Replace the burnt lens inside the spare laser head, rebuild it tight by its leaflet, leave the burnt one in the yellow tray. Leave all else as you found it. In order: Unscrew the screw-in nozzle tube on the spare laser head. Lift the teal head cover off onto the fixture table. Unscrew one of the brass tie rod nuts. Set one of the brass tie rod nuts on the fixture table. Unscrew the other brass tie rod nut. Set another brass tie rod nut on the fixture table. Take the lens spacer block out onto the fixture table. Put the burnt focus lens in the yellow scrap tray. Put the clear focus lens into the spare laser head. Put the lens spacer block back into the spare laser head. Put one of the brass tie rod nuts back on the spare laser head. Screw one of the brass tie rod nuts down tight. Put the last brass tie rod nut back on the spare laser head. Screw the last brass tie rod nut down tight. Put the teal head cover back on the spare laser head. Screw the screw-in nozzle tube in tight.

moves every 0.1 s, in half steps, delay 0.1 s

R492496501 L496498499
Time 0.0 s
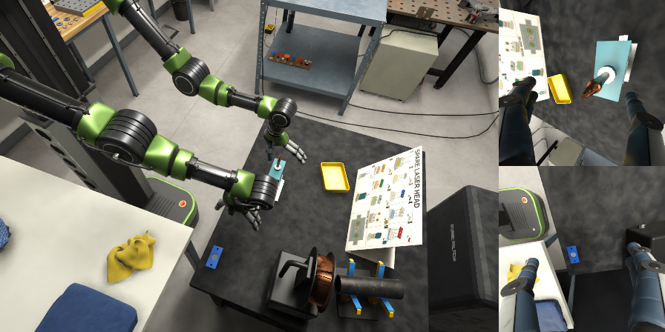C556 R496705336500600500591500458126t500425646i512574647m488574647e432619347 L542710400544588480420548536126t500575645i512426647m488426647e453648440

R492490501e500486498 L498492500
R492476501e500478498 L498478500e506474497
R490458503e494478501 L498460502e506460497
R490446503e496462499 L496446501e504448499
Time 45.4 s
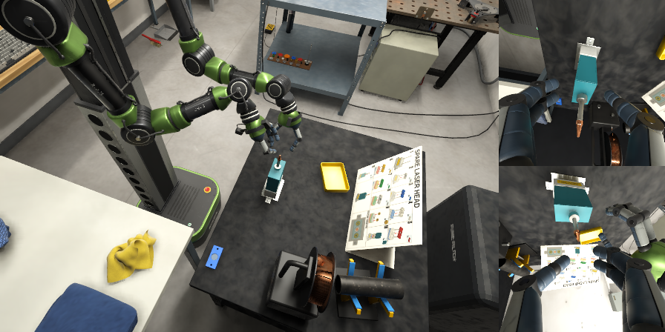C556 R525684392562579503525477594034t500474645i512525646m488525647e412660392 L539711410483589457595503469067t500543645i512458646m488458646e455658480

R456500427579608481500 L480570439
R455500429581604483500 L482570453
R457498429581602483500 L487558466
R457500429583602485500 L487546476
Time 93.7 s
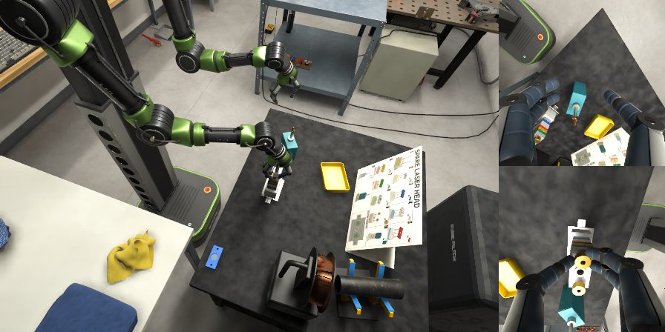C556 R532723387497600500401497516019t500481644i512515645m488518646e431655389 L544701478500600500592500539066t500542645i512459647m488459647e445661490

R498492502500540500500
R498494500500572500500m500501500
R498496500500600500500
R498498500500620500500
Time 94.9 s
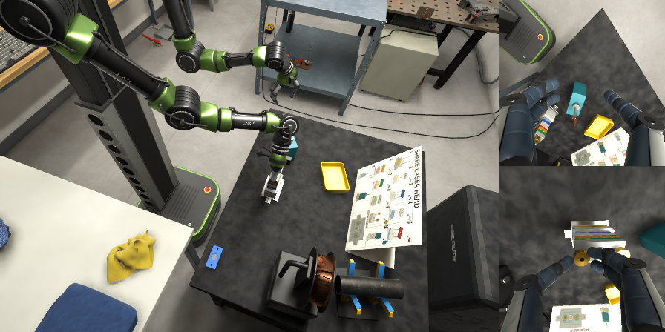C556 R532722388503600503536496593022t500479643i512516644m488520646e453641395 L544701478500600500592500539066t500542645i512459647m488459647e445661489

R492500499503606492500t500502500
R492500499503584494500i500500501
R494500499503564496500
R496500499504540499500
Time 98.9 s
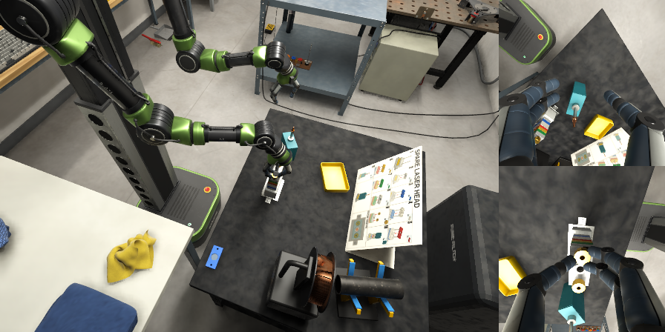C556 R533723389498600500401498516012t500483644i512517647m488509644e430655389 L544701478500600500592500539066t500542645i512459647m488459647e445661489

R495498491t500499500i500501500m500502500
R495496491t500498500i500502500m500503500
R495494491500508500500t500497500i500503500m500504500
R495494491500530500500t500496500i500504500m500504500
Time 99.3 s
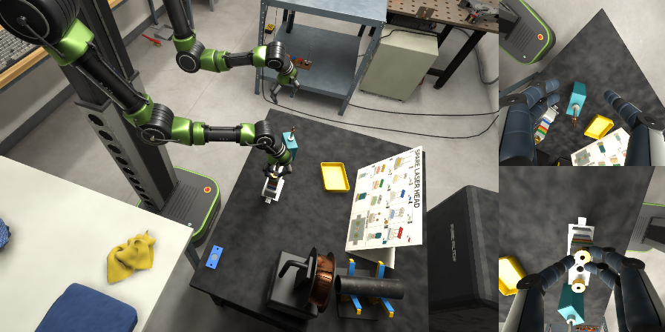C556 R532722388498600500401498516018t500481644i512519647m488512645e430655389 L544701478500600500592500539066t500542645i512459647m488459647e445661489

R495494495500558500500i500503500m500502500
R496498497500592502500m500500499
R498498500500612500500t500502500
R500500500500614500500
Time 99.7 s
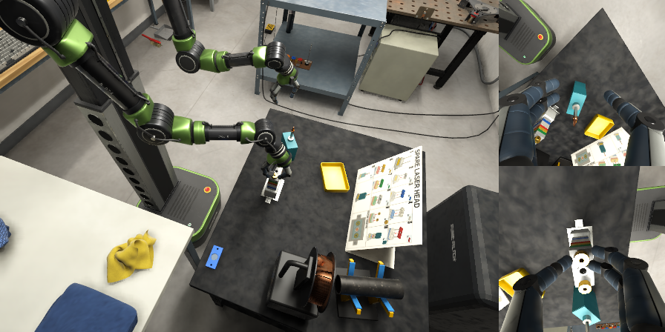C556 R532722387497600501409497542024t500478644i512522647m488516645e431654390 L544701478500600500592500539066t500542645i512459647m488459647e445661489

R500502500498600498500
R498502498498578500500
R496502497498554500500m500498500
R496500499500532500500
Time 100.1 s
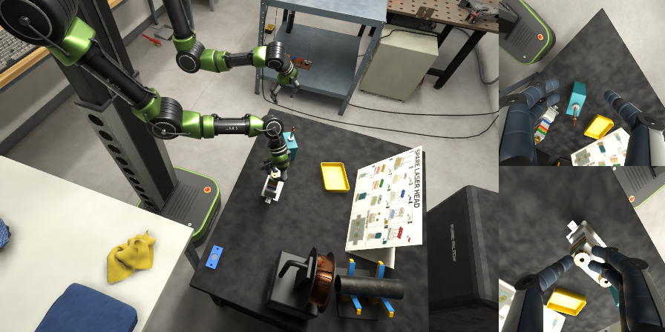C556 R532722388499600503453497588023t500480644i512522647m488516645e440650393 L544701478500600500592500539066t500542645i512459647m488459647e445661489

R496500499
hold
Rm500497499
hold
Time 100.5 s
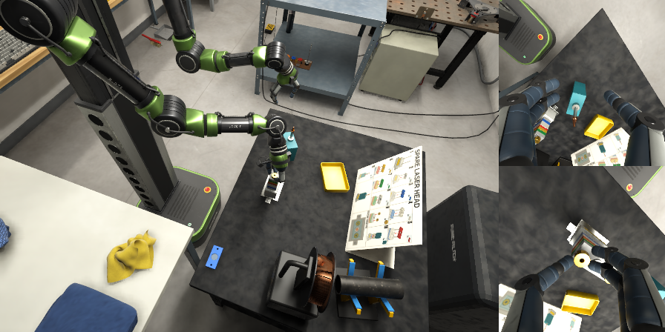C556 R532723388499600503462497592022t500479644i512522647m488515645e441650394 L544701478500600500592500539066t500542645i512459647m488459647e445661489

Rt500497501i500497499m500501501
Ri500494499m500503501
Rm500503501
Rt500501500i500497500m500500501
Rt500519493i500488495m500486495
Rt500500501i500500501m500499500
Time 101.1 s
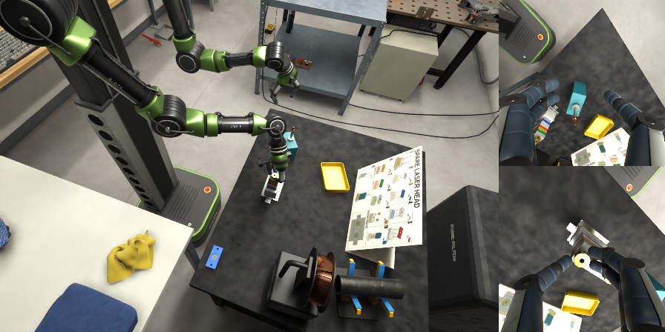C556 R532723387499600503462497592022t500478645i512517646m488517646e441649394 L544701478500600500592500539066t500542645i512459647m488459647e445661490

Rt500502500i500498500m500497499
Rt500518492i500486495m500485494
R498498500500498500500t500532481i500474487m500474487
R498500500500482500500t500533480i500474486m500473486
R498500500500458502500t500530483i500476488m500475488
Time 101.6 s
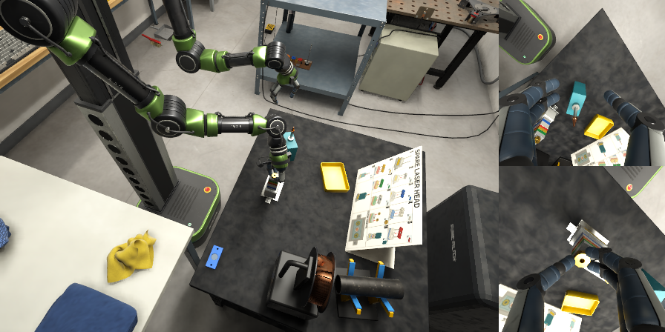C556 R532723387499600503461497592014t500482643i512513645m488514645e441649394 L544701478500600500592500539066t500542645i512459647m488459647e445661489

R496500499500424502500t500529484
R496500499498394500500t500528485m500477489
R494500499498384498500m500479490
R492500497498390498500t500527486m500482492
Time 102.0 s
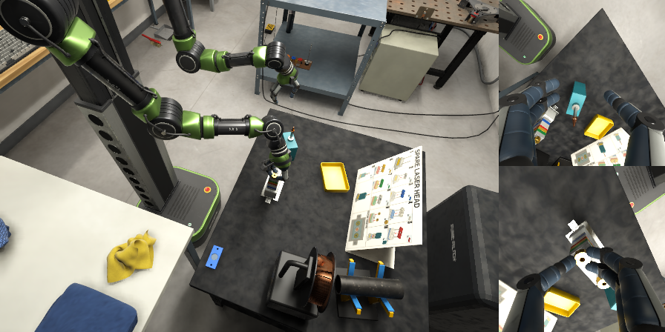C556 R533723388497600502425496566011t500484643i512516646m488507644e435653392 L545701478500600500592500539066t500542645i512459647m488459647e445661490

R491500493498410498500t500525487i500472486m500493496
R491500493500432498500t500523489i500473488m500506504
R491500491500456498500t500520491i500477490m500511506
Rt500517493i500478491m500514507
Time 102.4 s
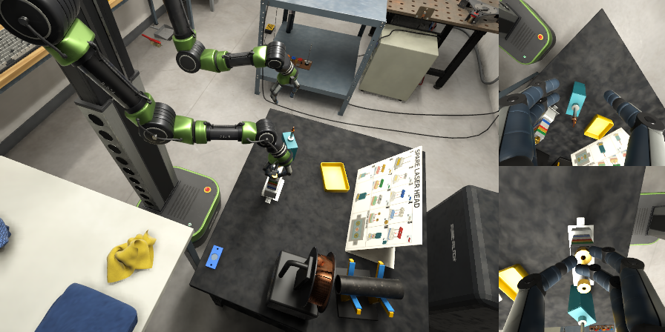C556 R533723389498600500402498522005t500486642i512519647m488497639e431655390 L544701478500600500592500539066t500542645i512459647m488459647e445661490

Rt500514494i500478491m500516507
Rt500511496i500480492m500518508
Rt500509497i500481493m500520509
R489502490t500508497i500482493m500521508
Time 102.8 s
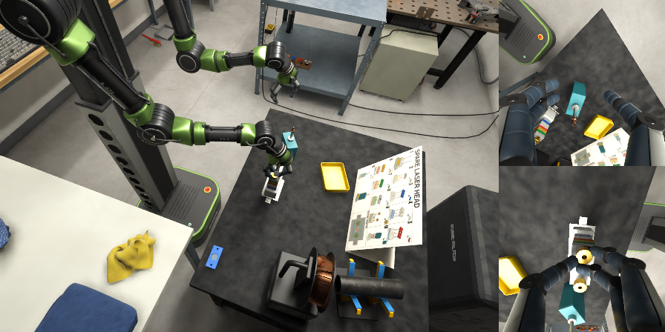C556 R533722389498600501401498516006t500486643i512520647m488498640e430655389 L544701478500600500592500539066t500542645i512459647m488459647e445661490

Rt500505498i500488496m500513506
R489502490t500501499i500497499m500503501
R489500490t500499500i500501500m500501500
R489498490t500498500i500502500m500503500
R491496489498504502500t500498500i500504500m500505501
R491494489498520502500t500496500i500505500m500511503
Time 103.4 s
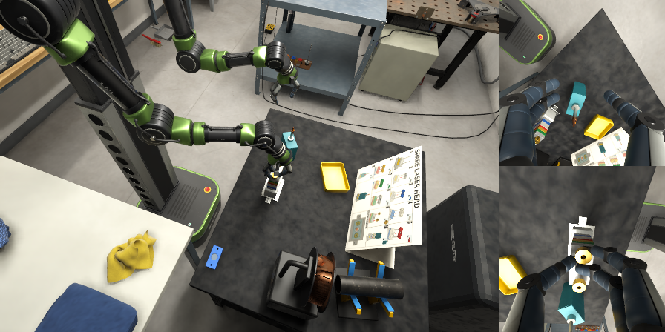C556 R533723389498600501401498515009t500483643i512522647m488497639e430655389 L544701478500600500592500539066t500542645i512459647m488459647e445661490

R491494489498538502500t500493501i500501499m500524506
R491496489500552502500t500493502m500530508
R491502491500556500500t500497502m500532508
R495506493500550500500m500526504
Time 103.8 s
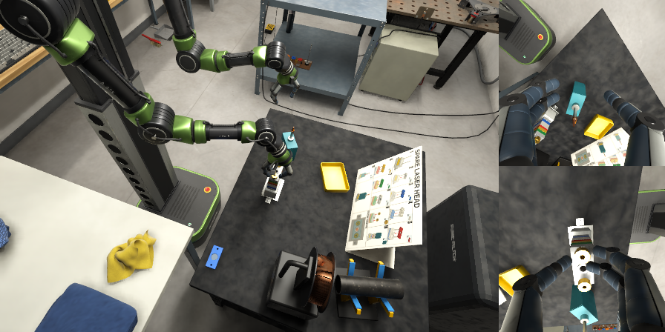C556 R532722388497600501407497536028t500476645i512524647m488519645e431655390 L544701478500600500592500539066t500542645i512459647m488459647e445661489

R498504498500536500500m500503501
R500502500498520500500m500493500
R498500502m500490499
hold
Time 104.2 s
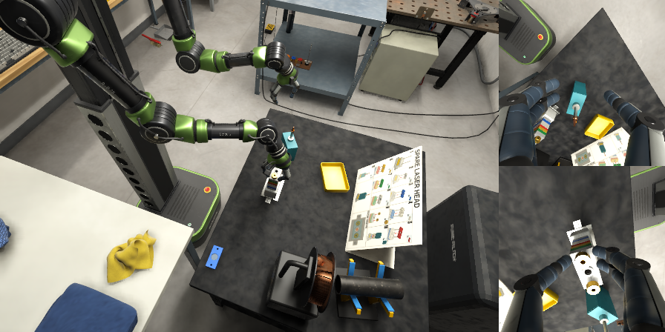C556 R532723387498600501416497554032t500476645i512523646m488527647e433654391 L544701478500600500592500539066t500542645i512459647m488459647e445661489

R496498501500502500500t500499500m500497500
R496498499
hold
Rt500502500i500499500m500498500
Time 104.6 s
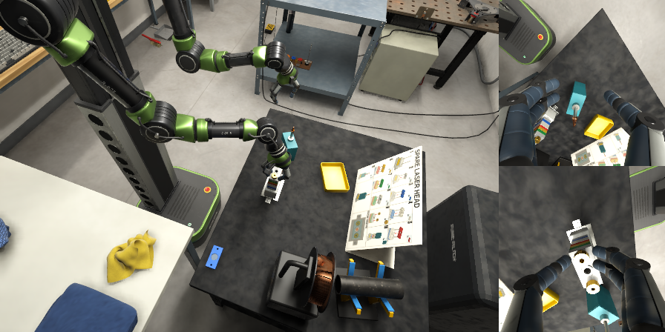C556 R532723387498600501416498555031t500476645i512523646m488523647e433654391 L544701478500600500592500539066t500542645i512459647m488459647e445661490

Rt500505500i500495500m500494500
Rt500505500
R498498500t500505500i500495500m500494500
Rt500504500i500495500
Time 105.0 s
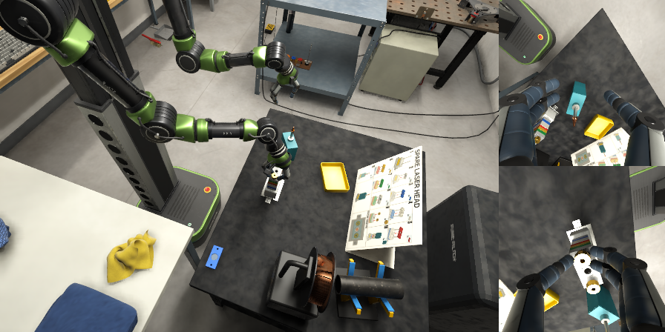C556 R532723387498600501416497555022t500480646i512519646m488518647e433654391 L544701478500600500592500539066t500542645i512459647m488459647e445661489

Rt500506498i500496499m500496498
Rt500513495i500492497m500490496
Rm500490496
Rt500513495i500492497m500490496
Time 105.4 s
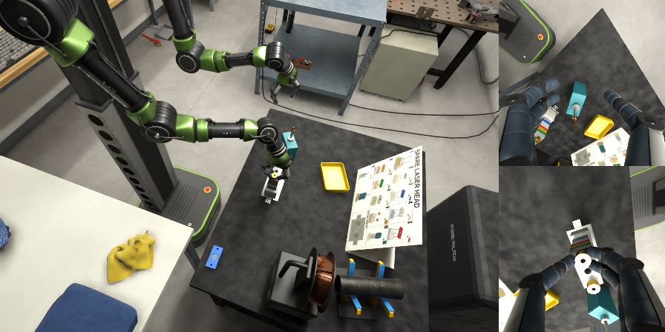C556 R532723387498600501416498555016t500483645i512516646m488516646e433654391 L544701478500600500592500539066t500542645i512459647m488459647e445661489

R498498500500488500500t500512495
R498500500502470500500
R498500500502454500500m500490496
R498500500502444500500t500512495i500492497m500489496
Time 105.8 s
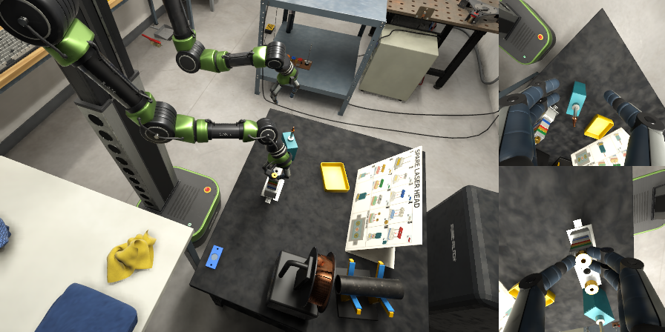C556 R532723387497600501410497543015t500484644i512516646m488516646e432654390 L544701478500600500592500539066t500542645i512459647m488459647e445661489

R498498500500448500500i500491497
R498498500500458498500t500513495m500488496
R498498500500472498500
hold
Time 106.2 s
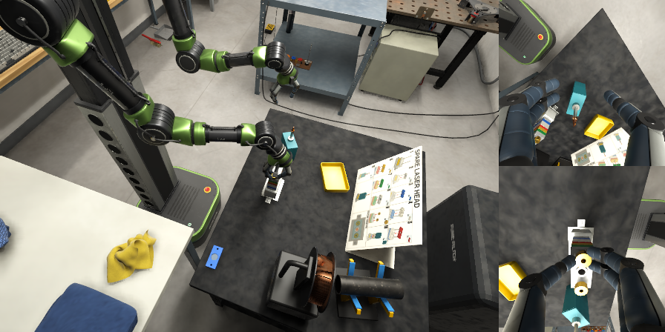C556 R532723387497600500402497519015t500484644i512516646m488516646e431655389 L544701478500600500592500539066t500542645i512459647m488459647e445661489

hold
hold
hold
R496490499 L493500447500518500500t500494501i500506500m500506500
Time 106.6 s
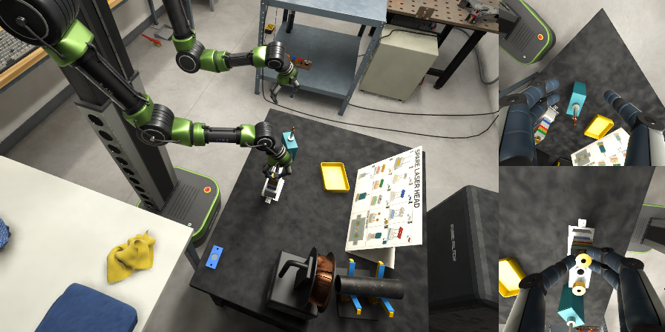C556 R533723387497600500401497515015t500484644i512516646m488516646e431655389 L544701478500600500592500539066t500542645i512459647m488459647e445661490

R496478499 L489502391500538500500t500488501i500512500m500512500
R496450499 L483502348500552502500t500488500i500512500m500512500
R497428495 L480502338500556502500i500507500m500507500
R488422484500504500500 L481502336500558502500t500488497i500509498m500509498
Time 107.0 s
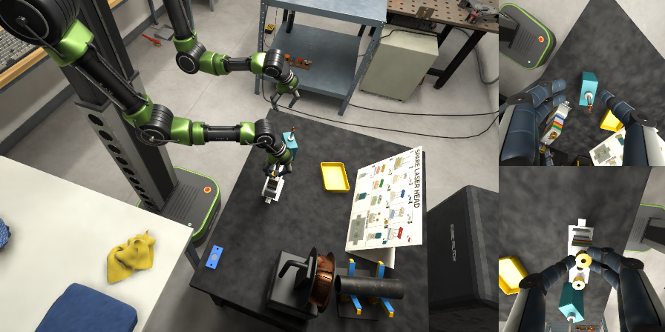C556 R532716387498600500401498516015t500484644i512516646m488516646e430655389 L543702457500600501599500515043t500530645i512470647m488470647e446661486

R475432464500508502500 L481504336500560502500t500497500i500503500m500503500
R448454422500518502500 L481504336500560502500t500490497i500509498m500509498
R427474385500526500500 L481504334498560502500t500477491i500519494m500519494
R419498371500530500500t500512496 L480508328498562502500t500496500i500503500m500503500
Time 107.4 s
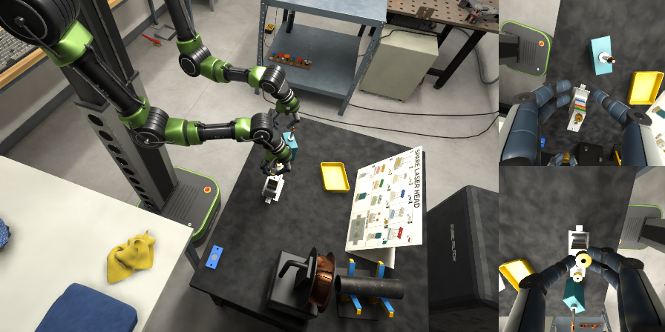C556 R526707377497600500403497524015t500484644i512516646m488516646e424657387 L540703430499600502598502480018t500516642i512481644m488481644e452659479

R426518382500528500500t500514494i500490496m500487495 L480516328497562504500t500510504i500494503m500494503
R440542407500522500500t500516493i500488495m500485494 L483532360498550502500
R453564429500518502500t500518492i500487494m500484493 L489550408498534502500m500494501
R468590453500518502500t500512495i500491496m500488495 L494572457
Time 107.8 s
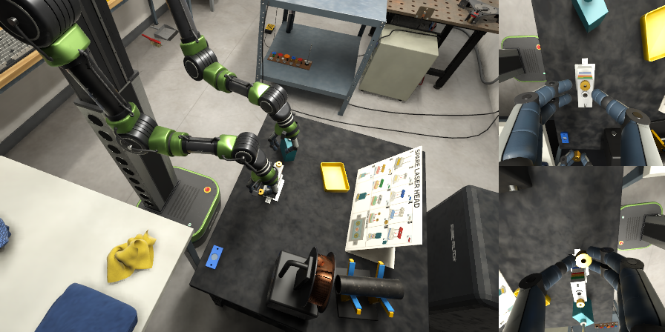C556 R515713359498600502407497538015t500484644i512515645m488516646e416660384 L538708405498600502587503452032t500525645i512476647m488476647e458655469

R480610473498520502500 L498586486498508502500i500499500
R488626488498522500500t500515494i500488496m500486495 L498582500
R493634495498524500500t500519491i500486494m500483493 L500564502
R496636499498522498500t500521489i500483493m500481491 L498538502
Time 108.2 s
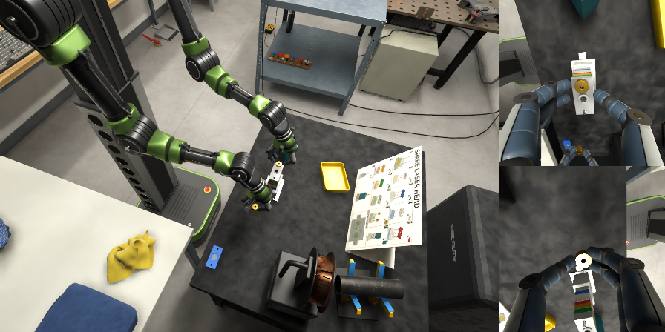C556 R512734355497600502413496549015t500484644i512516645m488516646e417659383 L538721403497600502586504448034t500526646i512475647m488475646e460654467

R498634502498520498500t500521490 L498516502498500498500
R498618502498514498500t500521490m500480491 L498504502
R498596502t500522489i500481492m500479491
R498566502
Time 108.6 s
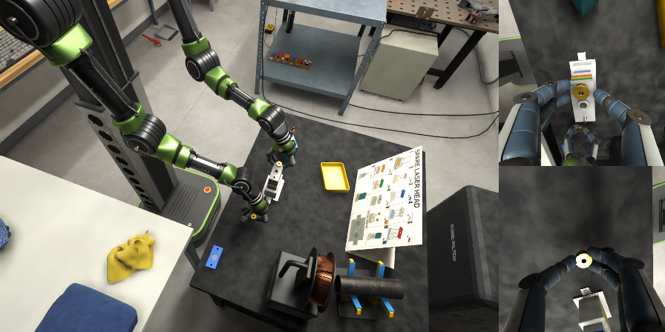C556 R512753354497600502418497557014t500485644i512516645m488515646e423657382 L538723403498600502586503448034t500526646i512475647m488475646e459654468

R497542504
R500520502
Rt500520491i500483493m500481492
Rt500516494i500486495m500484494
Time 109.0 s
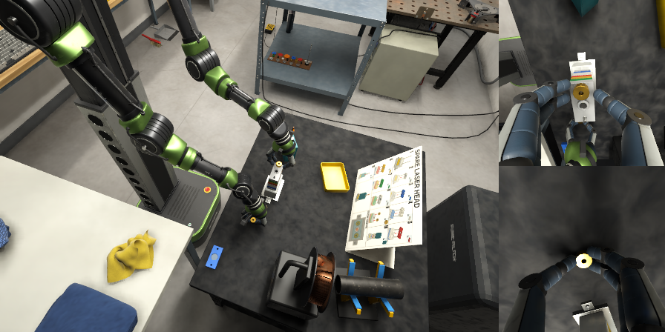C556 R513760355498600501418497557014t500485644i512516645m488515646e430655380 L538723403498600501586503448034t500526646i512475647m488475646e459654468

Rt500518492i500484494m500482493
Rt500521490i500482493m500480492
Rt500522489i500482492m500480491
hold
Rt500521490i500482493
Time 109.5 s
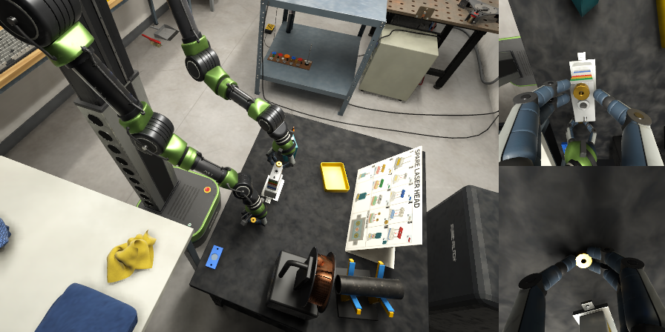C556 R513760355498600501418497557013t500485644i512516645m488515645e430654380 L538723403498600501586503448034t500526646i512475647m488475646e459654468

L499498504
hold
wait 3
Rt500511495i500490496m500490496 Lt500495500i500506500m500508500
Rt500499500i500499500m500499500 Lm500509500
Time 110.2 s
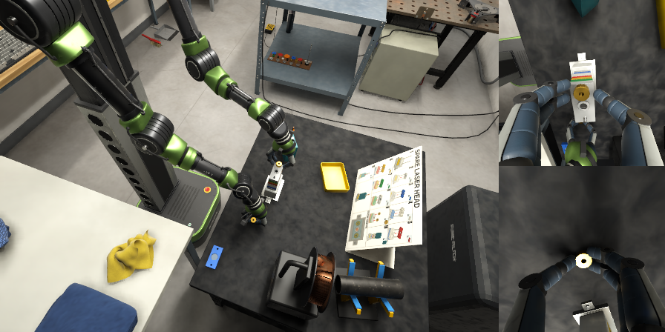C556 R513760355498600501418497557013t500485644i512516645m488515645e430655380 L538723403498600501586503448034t500526646i512475647m488475646e459654468

Rt500499500i500501500m500501500 Lt500495500i500506500m500504500
Rt500498500i500503500m500503500 Lt500495500i500505500m500504500
Rt500497500i500504500m500504500 Lt500496499i500504499m500503500
R496500501t500492500i500509500m500509500 Lt500484494i500512495m500512496
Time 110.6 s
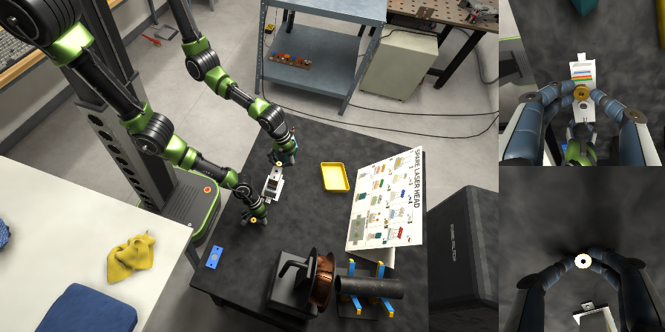C556 R513760355498600501418497557018t500482644i512518645m488517646e430655380 L538723403498600501586503448021t500520646i512482647m488482646e459654468

Rt500481501i500516501m500517500 Lt500481491i500514494m500515494
Rt500478501m500514500 Lt500485493i500511496m500513495
Rt500480502m500509501 Lt500483493i500512496m500514495
Rt500485501 Lt500480491i500515494m500517493
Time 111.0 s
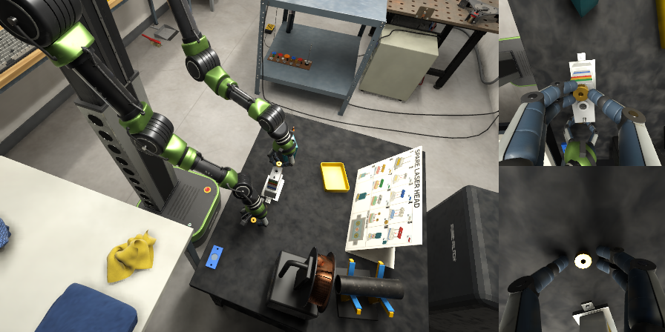C556 R513760355498600501418498557046t500468644i512531646m488531646e430655380 L538724403498600501586503448015t500517644i512485646m488484646e459654468

L498498502500486500500t500478490i500516494m500518493
R498500502 L498500502500460500500t500479490
R498498502t500498501 L498500502500426502500i500515494m500517493
Rt500500501 L498500502500396500500t500480491i500514494
